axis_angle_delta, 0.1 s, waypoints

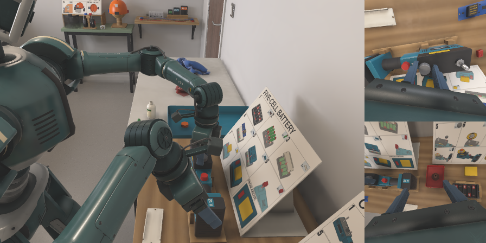R 473 -200 1077, 52 13 -84, 26 -97 0, 88. L 505 74 982, 0 1 -100, 37 93 1, 36. Base. Camera 390 -604 1511, 6 86 -51, 100 -5 4

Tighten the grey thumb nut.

right position: 0.0 0.0 0.0; rotation: -0.28 0.12 0.95 0.5
left position: 0.0 1.0 3.0; rotation: 0.01 -0.13 0.99 10.1; gripper: 7.6
base: 0.0 0.0 0.0
